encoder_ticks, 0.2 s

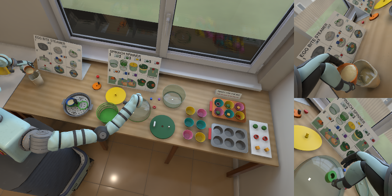R joints 52 55 -9 50 90 -79 -8, 631 -492 137, 0 0 -100, 96 27 0, 48, tips 13 9 105, 18 70 106, 3 69 105. L joints 32 97 -37 112 90 -44 31, 478 397 153, 0 0 -100, -97 25 0, 59, tips 12 -6 105, 17 -81 107, 3 -76 105. Torso joints 226. Base. Camera 26 -831 1354, 47 21 -86, 45 -89 3
2637,2669,1945,2614,3075,1144,1961,48,13,9,105,18,70,106,3,69,105,2413,3147,1623,3318,3076,1551,2402,59,12,-6,105,17,-81,107,3,-76,105,226,0,0,2048

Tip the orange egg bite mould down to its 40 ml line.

2637,2669,1945,2614,3075,1144,1961,48,13,9,105,18,71,106,3,69,105,2413,3148,1623,3318,3076,1551,2403,45,12,-14,105,17,-80,107,4,-71,105,226,0,0,2048
